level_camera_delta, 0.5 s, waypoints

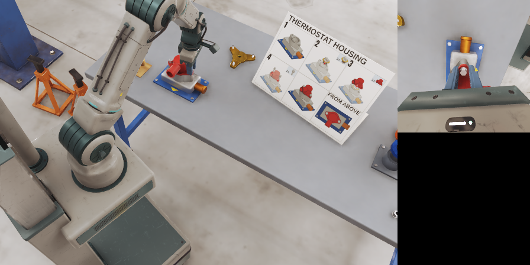R -4 1032 949, 0 100 1, -35 1 -93, 22. Base. Camera 1144, 2 84 54, 100 -2 0

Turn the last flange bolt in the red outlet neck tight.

R499501499500560500507
